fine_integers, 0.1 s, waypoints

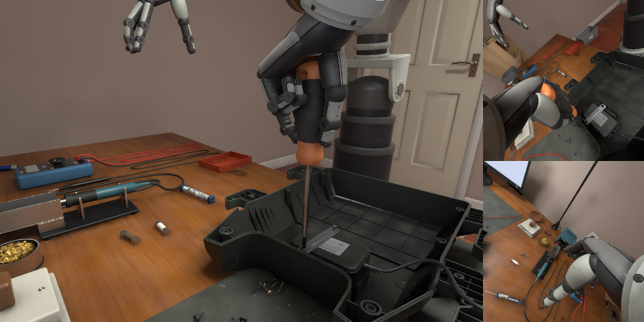R 593 -69 280, 0 0 -100, 100 0 0, 81, tips 13 -10 103, 18 89 104, 3 90 105, -11 90 102, -24 88 86. L 588 239 187, -13 8 -99, 9 99 7, 19, tips 12 -24 104, 20 -55 105, 6 -57 104, -9 -36 47, -18 -35 43. Camera 836 427 254, -61 -73 -30, -77 63 1
59317,-6903,28009,-22235,-22192,-12,8060,1252,-1035,10329,1776,8899,10427,330,8962,10528,-1055,8990,10218,-2368,8784,8576,58774,23943,18686,-1353,-30018,-1148,1949,1203,-2360,10416,2014,-5463,10459,553,-5675,10408,-885,-3592,4672,-1839,-3530,4304

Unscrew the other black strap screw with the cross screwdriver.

59360,-6850,27921,-22227,-22189,2,8060,1252,-1034,10329,1776,8898,10428,330,8961,10529,-1056,8989,10218,-2368,8783,8577,58408,24008,16987,-1176,-29981,-1200,465,1326,-4415,9762,1894,-4768,10200,501,-4890,10092,-901,-3609,4637,-1778,-3437,4297
